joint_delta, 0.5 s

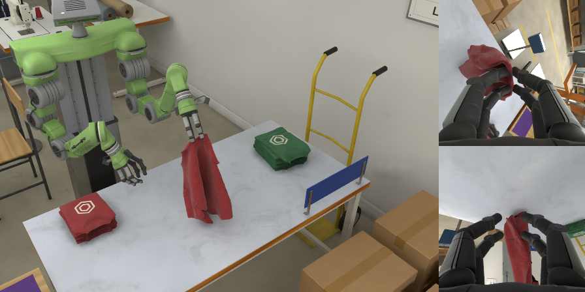R joints -17 -32 69 93 151 128 28, 456 -10 230, 35 40 -85, -67 74 7, 32, tips 19 -24 146, 18 24 146, -18 24 147, -18 -24 147. L joints 1 3 83 63 133 139 -82, 611 181 432, 64 -10 -76, 63 -50 60, 0, tips 19 5 147, 18 -10 146, -18 -8 147, -18 8 148. Torso joints 739. Base. Camera 1750 -541 1322, -67 48 -57, 59 81 -1

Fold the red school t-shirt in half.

R521555468494589433460500t500500500i500500500m500500500r500500500 L526633456489575461557500t500467477i500543469m500544467r500453462 B500500500
